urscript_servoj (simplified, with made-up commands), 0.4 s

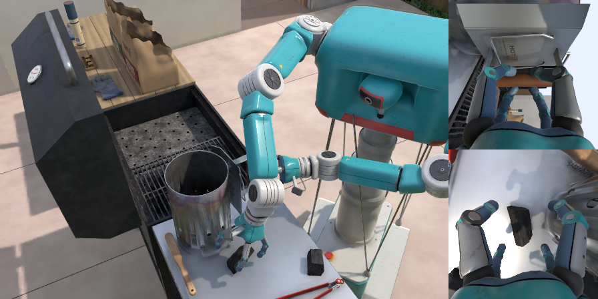R joints 95 23 -119 50 -76 58 18, 642 -207 58, 23 -24 -94, -88 -47 -10, 102, tips 0 -57 123, 57 0 123, 0 58 123, -57 0 123. L joints 66 1 -83 76 -43 -35 -27, 453 -256 158, 55 -83 0, 59 39 71, 33, tips 0 24 122, 25 0 123, 0 -22 122, -22 0 122. Torso joints 382. Camera 1213 116 1016, -63 -39 -67, -49 87 -5
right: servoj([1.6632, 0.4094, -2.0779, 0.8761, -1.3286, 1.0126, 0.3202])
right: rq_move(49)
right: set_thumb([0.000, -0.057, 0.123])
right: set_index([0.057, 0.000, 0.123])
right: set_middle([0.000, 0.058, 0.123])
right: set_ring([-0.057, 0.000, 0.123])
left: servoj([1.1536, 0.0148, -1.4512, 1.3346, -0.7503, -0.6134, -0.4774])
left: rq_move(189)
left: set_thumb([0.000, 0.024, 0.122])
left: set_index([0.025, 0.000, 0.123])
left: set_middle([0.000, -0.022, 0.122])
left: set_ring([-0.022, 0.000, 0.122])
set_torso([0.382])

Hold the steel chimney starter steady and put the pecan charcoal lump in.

right: servoj([1.6225, 0.4042, -2.0079, 0.7700, -1.2522, 1.0851, 0.1038])
right: rq_move(48)
left: servoj([1.1536, 0.0068, -1.4497, 1.3245, -0.7516, -0.6136, -0.4757])
left: rq_move(218)
left: set_thumb([0.000, 0.011, 0.116])
left: set_index([0.000, -0.003, 0.111])
left: set_middle([0.000, -0.001, 0.112])
left: set_ring([0.000, -0.003, 0.111])
